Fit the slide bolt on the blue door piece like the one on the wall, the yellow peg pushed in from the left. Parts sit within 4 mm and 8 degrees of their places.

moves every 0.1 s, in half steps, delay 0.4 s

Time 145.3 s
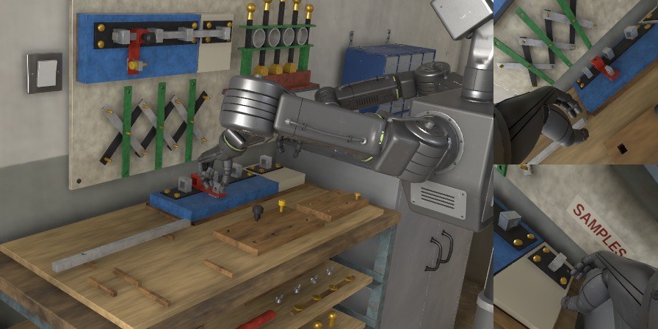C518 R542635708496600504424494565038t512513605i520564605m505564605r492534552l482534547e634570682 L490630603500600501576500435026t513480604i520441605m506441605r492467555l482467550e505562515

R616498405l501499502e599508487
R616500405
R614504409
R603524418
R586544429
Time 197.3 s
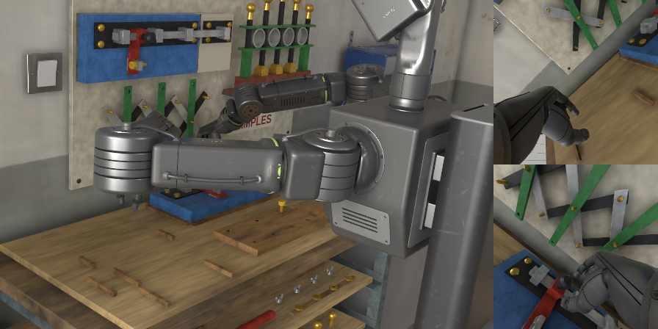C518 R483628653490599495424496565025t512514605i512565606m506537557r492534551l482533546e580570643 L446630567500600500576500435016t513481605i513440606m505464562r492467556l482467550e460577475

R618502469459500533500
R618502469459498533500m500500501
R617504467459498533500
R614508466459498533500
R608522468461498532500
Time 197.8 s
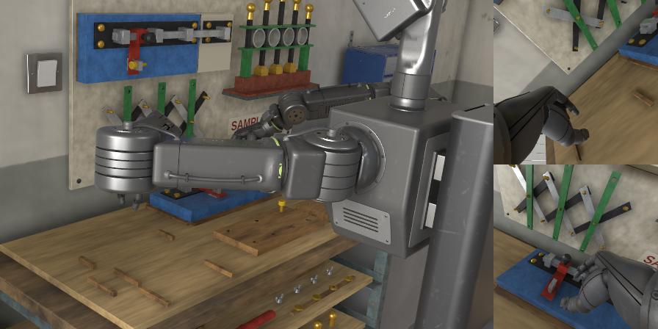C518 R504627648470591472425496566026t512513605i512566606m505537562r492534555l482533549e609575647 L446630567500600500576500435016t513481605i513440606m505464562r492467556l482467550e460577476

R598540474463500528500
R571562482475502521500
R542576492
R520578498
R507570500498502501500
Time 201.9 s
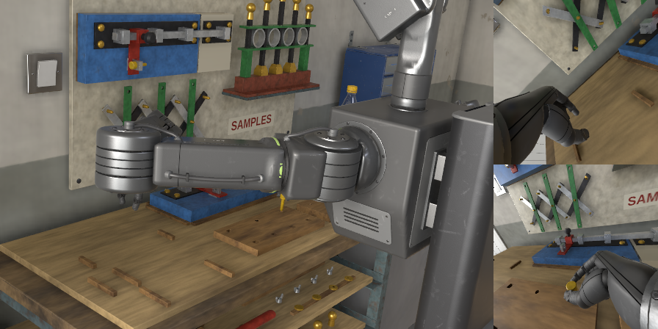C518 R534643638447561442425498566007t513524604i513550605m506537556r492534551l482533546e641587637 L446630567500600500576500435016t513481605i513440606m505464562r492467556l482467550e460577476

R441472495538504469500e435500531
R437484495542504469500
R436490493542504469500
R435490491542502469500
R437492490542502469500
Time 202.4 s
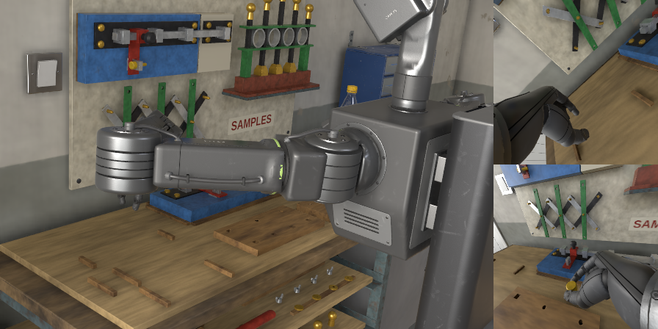C518 R529628637455573448423499564007t513524604i513550605m506537556r491535550l482534545e641581638 L446630567500600500576500435016t513481605i513440606m505464562r492467556l482467550e460577476

R437492490542502469500
R436494489541500467500
R436494489541500467500e369474513 Le501500502
R435496487543500466500e363464503
R436496489543500466500e365462495 Le499498503
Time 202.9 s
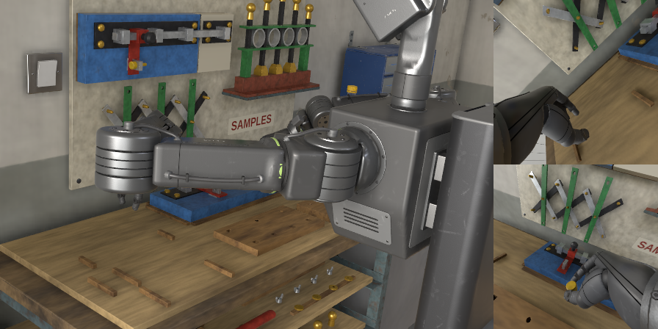C518 R517627637472592471424497565007t513524604i513550605m506537556r491535550l482534545e624580645 L446630567500600500576500435016t513481605i513440606m505464562r492467556l482467550e460577476

R437498488543500466500e364458484
R437498488541500467500e361448472
R436498486541500467500e360434458
R436498486541500467500e359426443
R437498488543500466500e362424429
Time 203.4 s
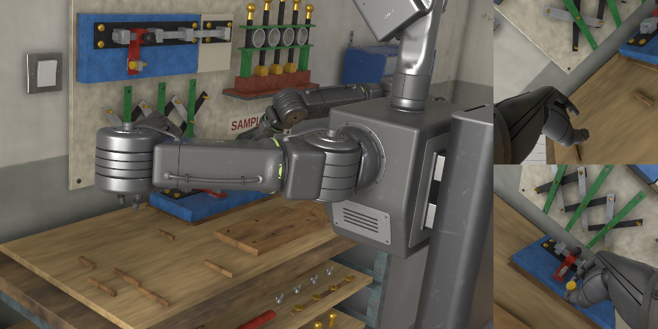C518 R505627636494600498423497564007t513524604i513550605m506537556r491535550l482534545e600576647 L446630567500600500576500435016t513481605i513440606m505464562r492467556l482467550e460577476

R438498489543500466500e363430415
R438498489543500466500e367440401
R439502491541500467500e375458395
R444524491537500472500e385494400
R454550492533500477500e404530417
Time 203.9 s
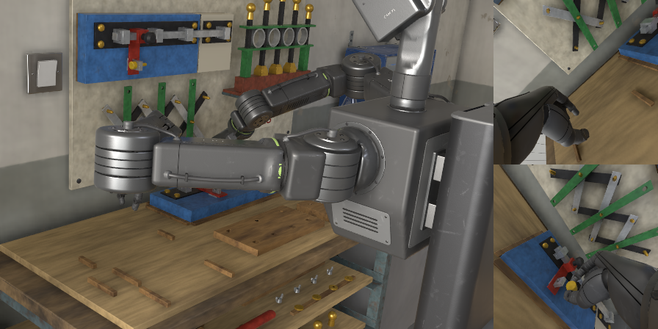C518 R493627635517596524423498563007t513524604i513550605m506537556r491535550l482534545e574564640 L446630567500600500576500435016t513481605i513440606m505464562r492467556l482467550e460576476

R469574495522500485500e429556444
R485586497e450566466
R497582499e472558484
R503572498
R504548500
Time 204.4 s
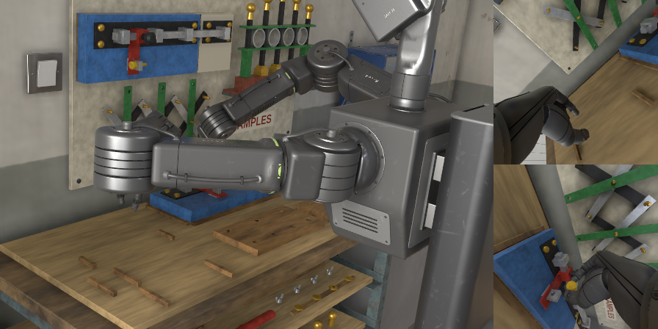C518 R482631634535581546422498563007t513524604i513550605m506537556r491535550l482534545e551557622 L446630567500600500576500435016t513481605i513440606m505464562r492467556l482467550e460576476

hold
R502510499
hold
hold
hold
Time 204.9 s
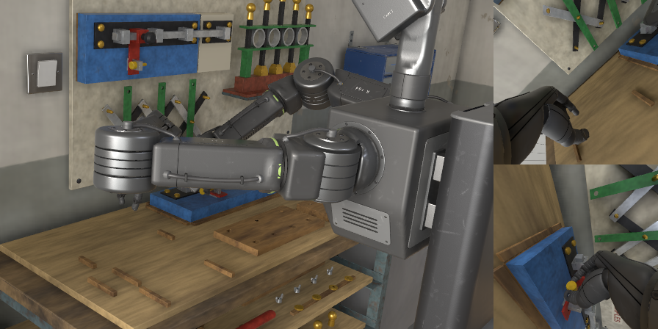C518 R481644634537579549422498563007t513524604i513550605m506537556r491535550l482534545e544567617 L446630567500600500576500435016t513481605i513440606m505464562r492467556l482467550e460576476

hold
hold
R505498501
hold
hold
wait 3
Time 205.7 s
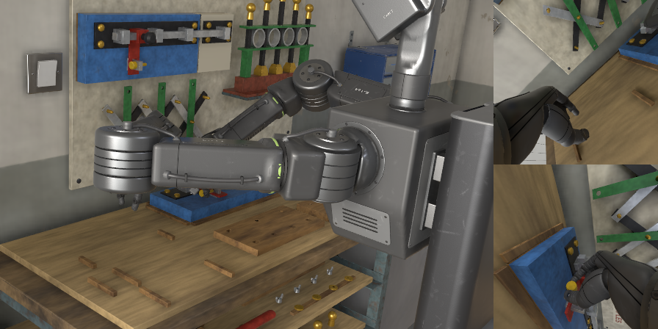C518 R481645634537579549422498563007t513524604i513550605m506537556r491535550l482534545e544568617 L446630567500600500576500435016t513481605i513440606m505464562r492467556l482467550e460576476

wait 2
R504498502502502499500
R504498502502504496500
R504500502504506495500
R504500502504506495500
R502500503505506497500
R503500505505506497500
R507500508
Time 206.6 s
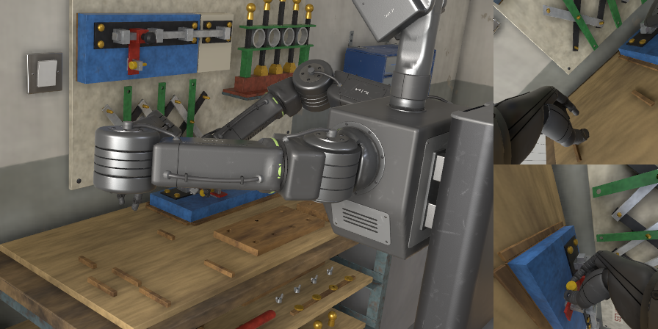C518 R481645634538578549423498564007t513524604i513550605m506537556r491535550l482534545e544569617 L446630567500600500576500435016t513481605i513440606m505464562r492467556l482467550e460576476

R511498512
R516498516
R520498519
R523498524
R524498525
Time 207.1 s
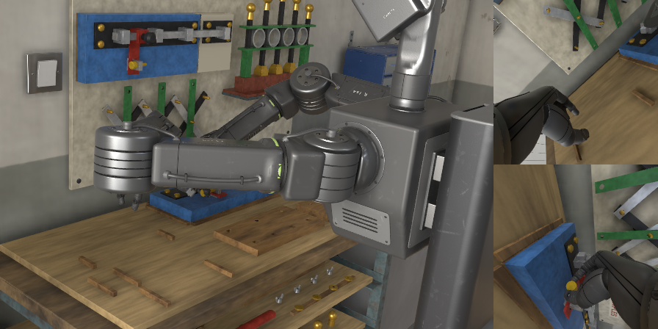C518 R482645635542576550425498566007t513524604i513550605m506537556r491535550l482534545e542570616 L446630567500600500576500435016t513481605i513440606m505464562r492467556l482467550e460576476

R525498527
R525498527t502507499r500500499
R520498519
hold
R507500505
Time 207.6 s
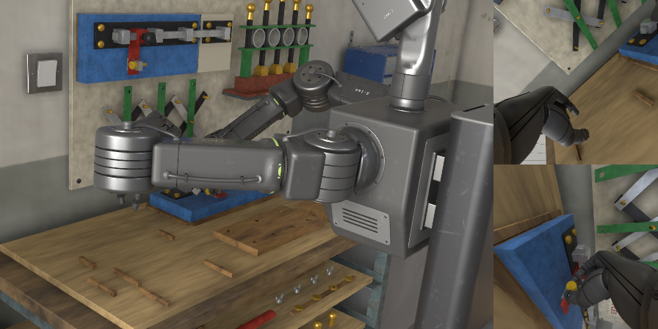C518 R485645639542576550425498567007t513524604i513550605m506537556r491535550l482534545e545569619 L446630567500600500576500435016t513481605i513440606m505464562r492467556l482467550e460576476

Rt499506498
hold
L504498502
hold
R503500501497500495500
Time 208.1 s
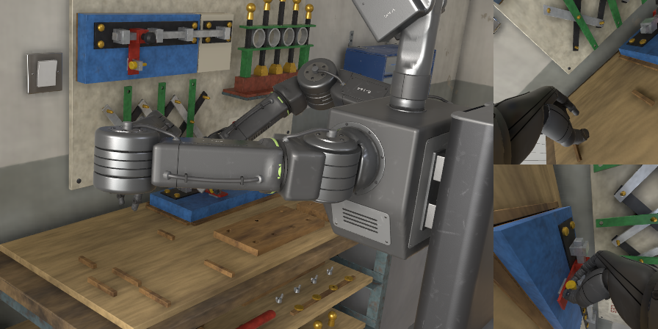C518 R487645642542576550425498567007t515525605i513551605m506537556r491535549l482534545e547568621 L446630567500600500576500435016t513481605i513440606m505464562r492467556l482467550e460576475

R502500499493500492500e493500492
R499498498492500491500
R500496500492500491500
R503496501
R506496503
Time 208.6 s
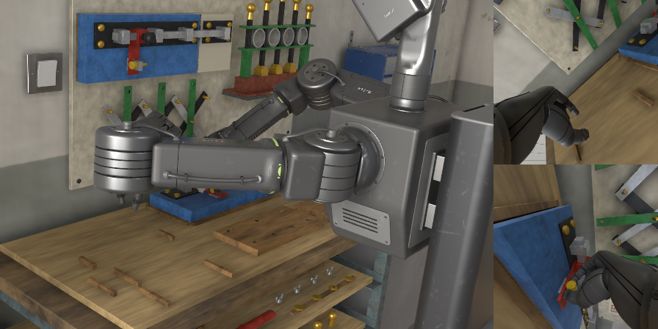C518 R488645642543576549426499567007t514525604i513551605m506537556r491535549l482534545e547568621 L446630567500600500576500435016t513481605i513440606m505464562r492467556l482467550e460576476

R507498505t499506499
R507498505
hold
hold
R504498502
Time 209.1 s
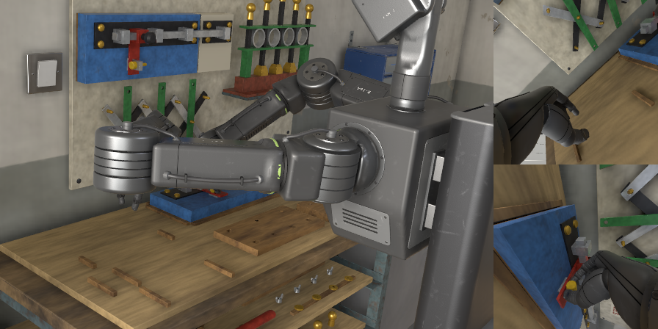C518 R488645642547575546426505567007t514525604i513551605m506537556r491535549l482534545e547568621 L446630567500600500576500435016t513481605i513440606m505464562r492467556l482467550e460577476

hold
hold
hold
hold
hold
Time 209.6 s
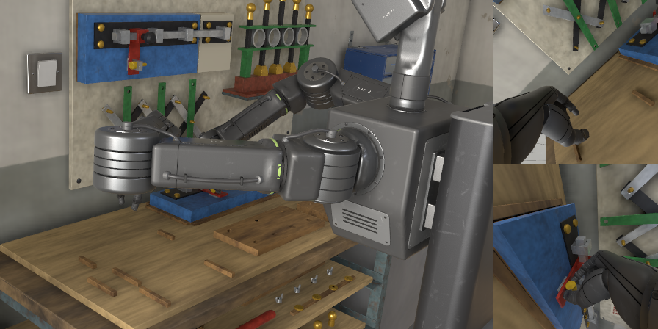C518 R488645642547575546426505567007t514524605i513550605m506537556r491535549l482534545e547568621 L446630567500600500576500435016t513481605i513440606m505464562r492467556l482467550e460577476

Rt499503499i500497499 L518486487
R506498503t500501500i500500501 L532478475
Rt500499500i500501500 L539486468
R506494503t500499500i500502500 L539502468498498501500
R504476502t500498500i500502499 L529510479
R504450500498500501500t500497500i500503500
R512422493492500507500t499494500i499507500m500500502r500500502l500500501
R523408484486500515500m500500504r500498503l500499503e548430528
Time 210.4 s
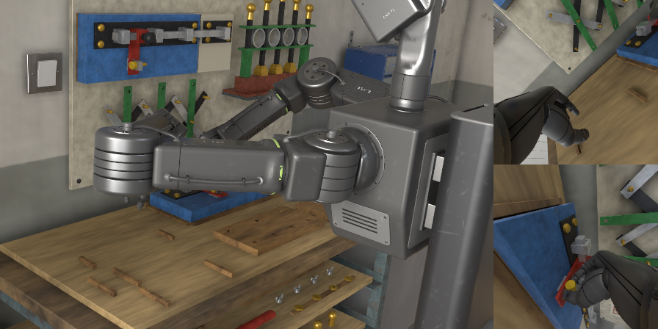C518 R488645643547575546426505567009t514523605i514552606m506537555r491535549l482534545e547568621 L449628564500600501576501435016t513481605i513440606m505464562r492467556l482467550e461576473

R537422476476500523500t499499500i499504500m500500505l500499503e565426536
R548446468470500531500i500501500m500500502r500499502l500499503e579436545
R555470464463500535500m500500502r500500502e590456552
R558482460460500539500e597474557
R559486462457500538500m500500502l501500501e603488558
